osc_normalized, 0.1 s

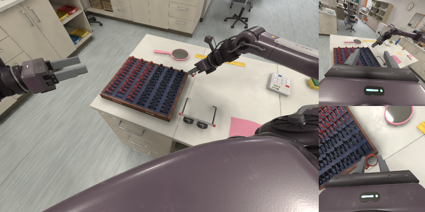R 530 -393 85, 50 27 -82, 28 -95 -14, 36. L 492 68 314, 22 -96 -18, -93 -26 26, 73. Camera 117 -28 585, 48 -20 -85, -39 -92 0

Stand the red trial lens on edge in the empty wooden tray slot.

[0.000, 0.067, 0.091, 0.086, 0.052, -0.041, 0.41, -0.011, -0.055, -0.025, 0.051, -0.026, 0.024, 0.27]
